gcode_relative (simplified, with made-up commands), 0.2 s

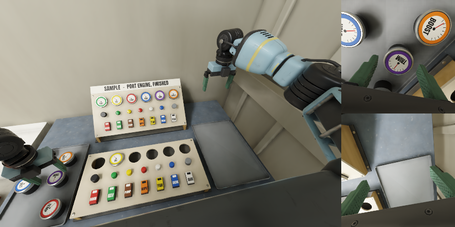R 605 -343 1091, 1 0 -100, -1 -100 0, 110. L 392 389 929, 0 -1 -100, 40 -92 1, 70. Base. Head -11 44. Camera 117 -16 1430, 71 -14 -69, -20 -98 0

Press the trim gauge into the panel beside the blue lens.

T2 G91 G1 X0.2 Y0.7 Z0.2
